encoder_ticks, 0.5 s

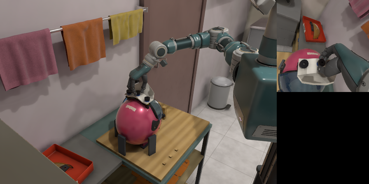R joints 87 84 -93 114 88 -48 -1, 483 -298 1097, 0 0 -100, 86 51 0, 21, tips 15 29 124, 24 65 126, 6 66 125, -10 43 56, -22 42 51. Torso joints 825. Base. Camera 330 646 1639, 14 -86 -50, -99 -16 0
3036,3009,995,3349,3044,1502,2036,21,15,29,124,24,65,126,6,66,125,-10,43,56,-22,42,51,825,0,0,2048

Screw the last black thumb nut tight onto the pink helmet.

3007,2942,1019,3478,2621,1231,2869,5,16,41,121,23,58,123,6,59,123,-10,43,58,-21,41,52,825,0,0,2048
